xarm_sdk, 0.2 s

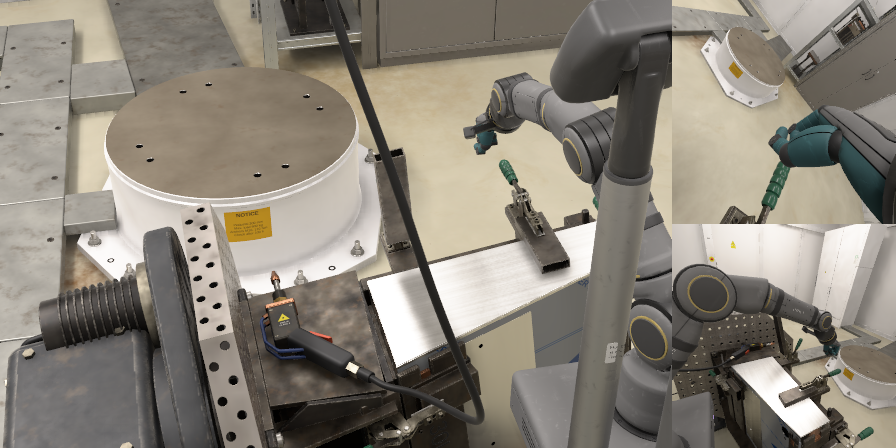R 633 99 966, 2 -5 -100, 100 3 2, 0, tips 29 55 85, 18 35 54, 4 34 54. Camera -1010 616 2075, 80 -11 -59, -16 -99 -3
arm.set_servo_cartesian([633.2, 98.8, 965.7, 179.1, 3.0, 91.5])
arm.set_gripper_position(0)
arm.move_thumb(28.6, 54.8, 85.4)
arm.move_index(17.5, 35.4, 53.7)
arm.move_middle(4.4, 34.3, 53.9)

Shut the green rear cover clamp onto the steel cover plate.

arm.set_servo_cartesian([614.3, 166.5, 979.5, 188.2, -5.5, 89.8])
arm.move_thumb(28.8, 55.1, 85.3)
arm.move_index(17.6, 35.8, 53.4)
arm.move_middle(4.4, 34.3, 53.6)
